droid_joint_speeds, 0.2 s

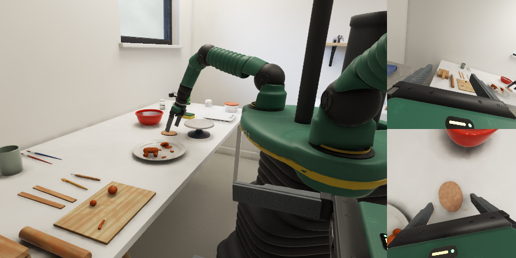R joints 51 71 -24 65 53 39 115, 379 -738 46, 28 -18 -94, -53 -85 0, 108. L joints 80 45 10 106 69 89 34, 405 458 324, 82 -56 -7, -56 -83 7, 110. Torso joints 658. Base. Camera 477 659 496, -15 -94 -31, -99 15 2

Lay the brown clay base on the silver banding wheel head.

[0.02, 0.08, 0.03, -0.08, 0.01, -0.02, -0.02, 0.02, 0.00, 0.00, 0.00, 0.00, 0.00, 0.00, 0.00, 0.00, 0.000, 0.000, 0.000, 0.00]
